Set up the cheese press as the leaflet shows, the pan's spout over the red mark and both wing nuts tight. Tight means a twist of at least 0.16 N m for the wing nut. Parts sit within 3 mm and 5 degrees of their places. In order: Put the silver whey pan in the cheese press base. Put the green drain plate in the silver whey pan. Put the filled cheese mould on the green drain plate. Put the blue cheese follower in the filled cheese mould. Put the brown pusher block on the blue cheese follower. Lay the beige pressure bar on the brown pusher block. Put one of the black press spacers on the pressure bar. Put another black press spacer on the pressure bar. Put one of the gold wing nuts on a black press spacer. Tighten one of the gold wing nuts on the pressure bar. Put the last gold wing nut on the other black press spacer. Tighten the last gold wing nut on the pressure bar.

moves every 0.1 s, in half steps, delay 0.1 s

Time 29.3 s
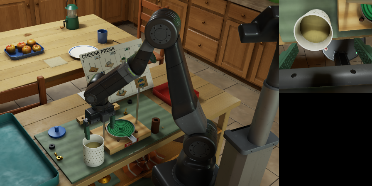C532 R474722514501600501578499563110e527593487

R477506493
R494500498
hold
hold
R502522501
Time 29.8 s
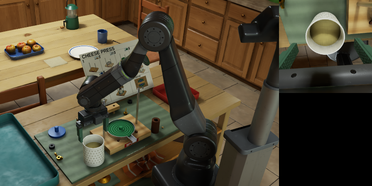C532 R471723514500600501578500563110e525594487

R502546501
R502558501
R502558501
R502548501
R502534501
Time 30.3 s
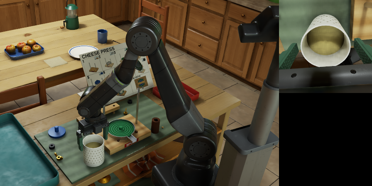C532 R470737514500600500578500563110e514600489

R502516501
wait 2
R503498499
hold
R502500501500500500475
hold
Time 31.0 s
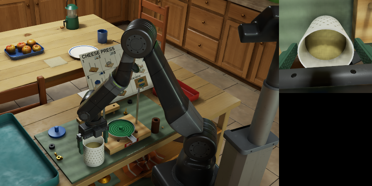C532 R470739514500600500578500563110e512601489

hold
R503498499
hold
hold
R504482499499500502492
R506456500
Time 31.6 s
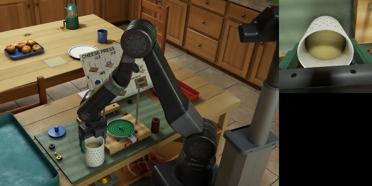C532 R470739514500600500578500563090e513601489

R521430507
R541414515
R563418528
R577434541
R581452555
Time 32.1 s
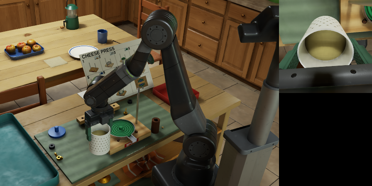C532 R481721518499600500578501563090e534590488

R580462565
R574474578
R564484589501500498500
R541500597
R515518601
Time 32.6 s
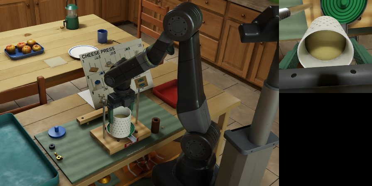C532 R500714538500600500578500563090e544588495

R494532588
R480534563
R480524536
R490508513
hold
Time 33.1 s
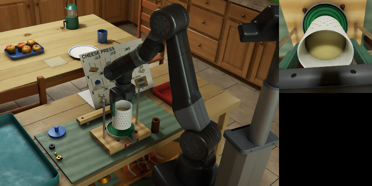C532 R497721555500600500578500563090e535593506

R503496499
hold
R502504501
R503512499
R503518499
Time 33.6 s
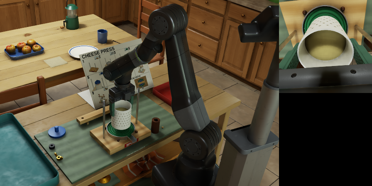C532 R497722556500600500578500563090e534594507

R501514498
R501512498
R503510499
R503512499
R503512499
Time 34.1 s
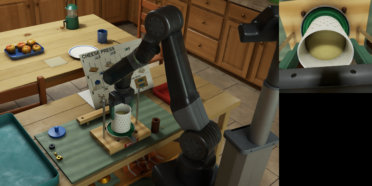C532 R497726556500600500578500563090e531595509

R503510499
hold
hold
R503502499499500502518
hold
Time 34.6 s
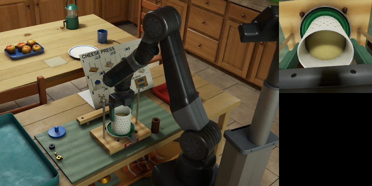C532 R497728555500600500578500563090e530596510

hold
R501502498500500500500
hold
hold
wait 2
R503474499
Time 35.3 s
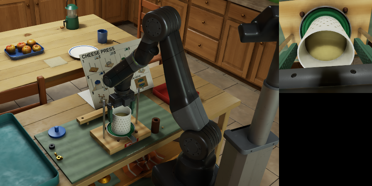C532 R497729555500600500578500563108e530596510

R502448501
R496434507
R483432514500500500460
R457438524500500500460
R432450531500500500460
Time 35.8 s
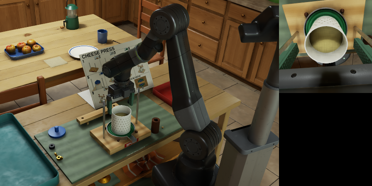C532 R494714558500600500578500563105e536592505

R412472527500500500460
R402492518500500500468
R400512506
R402526499
R406536494
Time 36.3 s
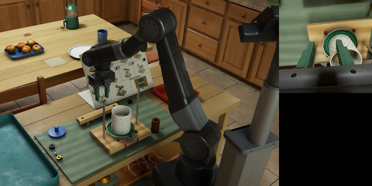C532 R469711563500600500578500563040e521601510

R409542489
R413548483
R415552482
R418554481
R418554481
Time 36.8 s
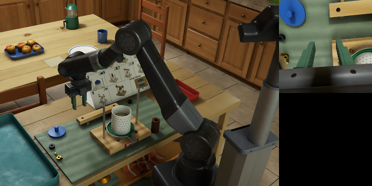C532 R444724560500600500578500563040e502615512

R418554481
R421550484
R437542487
R455530490
R479514493
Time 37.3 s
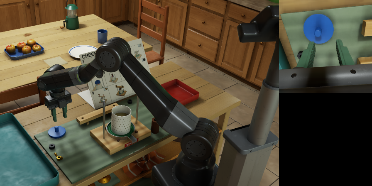C532 R424738556500600500578500563040e488631511

R495504496
R503498499
hold
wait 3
R504496499
hold
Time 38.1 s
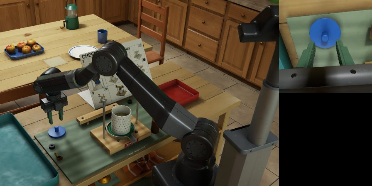C532 R422739555500600500578500563040e488632511

hold
hold
R501518498
R501536498
R501548498
R501544498
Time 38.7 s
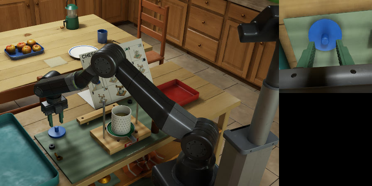C532 R422746555500600500578500563040e486635512

R503538499
R503526499
R503514499
hold
hold
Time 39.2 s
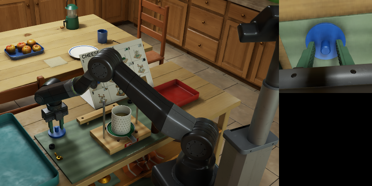C532 R422753555500600500578500563040e484639513

hold
R503498499500500500460
hold
hold
hold
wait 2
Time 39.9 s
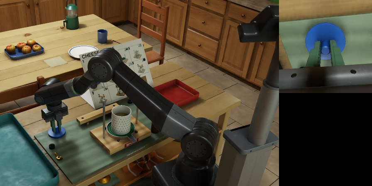C532 R422753555500600500578500563017e484639513

R504482501
R508456500
R522432503
R542418505
R563416507
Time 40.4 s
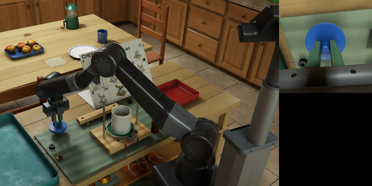C532 R426740556500600500578500563017e490629512

R577420507
R584428507
R588434506
R592440506
R595444504
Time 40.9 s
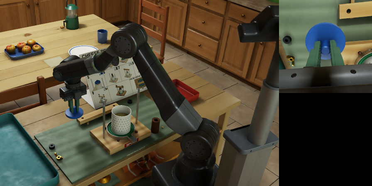C532 R448721558499600500578500563017e508609510

R597450503
R600454502
R603462499
R605472493
R606482489
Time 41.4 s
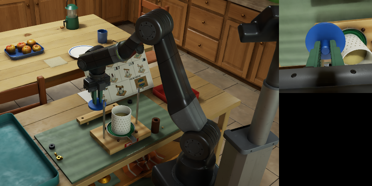C532 R475711558499600500578500563017e528596505

R606490489
R595498490
R576502492
R547502496
R521500498
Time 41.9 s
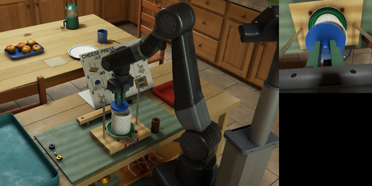C532 R497710555500600500578500563017e541590501

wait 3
R501498498
hold
R501500498
R501500498
hold
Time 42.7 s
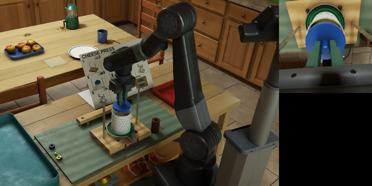C532 R498710555500600500578500563017e541590501

hold
R503514499
R503530499
R500536500
R500534500
R503536499
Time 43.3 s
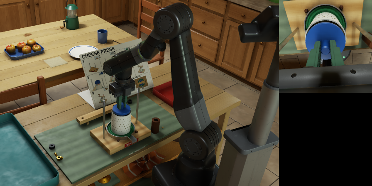C532 R497717555500600500578500563017e537592505

R503536499
R503534499
R503526499
R503514499
hold
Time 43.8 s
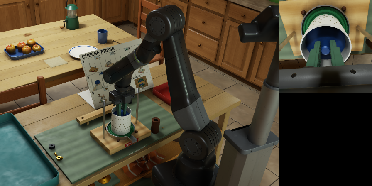C532 R498725555500600500578500563017e532595508

hold
R501500498500500500519
hold
hold
hold
hold
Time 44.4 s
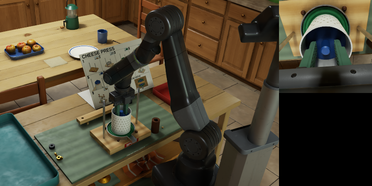C532 R498726555500600500578500563036e532595508

R502498501
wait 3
R503476499
R504450499
R520434498
R541432496500500500526
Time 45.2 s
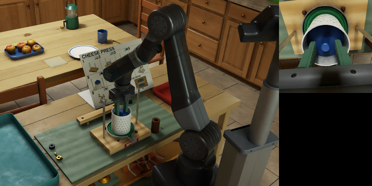C532 R498719555500600500578500563036e538591504

R570448499
R589470503
R596500509
R592526514
R585546522
